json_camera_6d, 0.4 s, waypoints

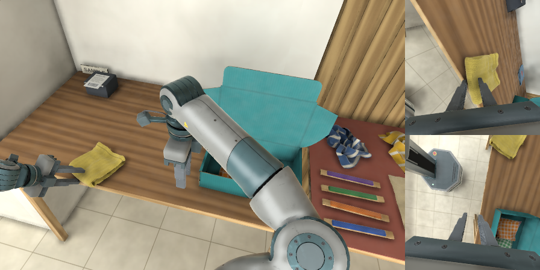R -50 110 709, -4 71 70, 24 -68 70, 33. L -454 149 982, 38 14 91, 45 -89 -5, 34. Base. Camera 840, 3 -71 -70
{"right": {"position": [-0.050, 0.110, 0.709], "rotation": [-0.970, -0.196, 0.141, 0.238, -0.675, 0.698], "gripper": 0.033}, "left": {"position": [-0.454, 0.149, 0.982], "rotation": [-0.806, -0.434, 0.403, 0.452, -0.890, -0.053], "gripper": 0.034}, "base": [0.000, 0.000, 0.000]}

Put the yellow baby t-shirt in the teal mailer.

{"right": {"position": [-0.051, 0.110, 0.709], "rotation": [-0.970, -0.196, 0.141, 0.238, -0.675, 0.698], "gripper": 0.033}, "left": {"position": [-0.452, 0.149, 0.984], "rotation": [-0.806, -0.442, 0.394, 0.460, -0.886, -0.054], "gripper": 0.022}, "base": [0.001, 0.000, 0.000]}
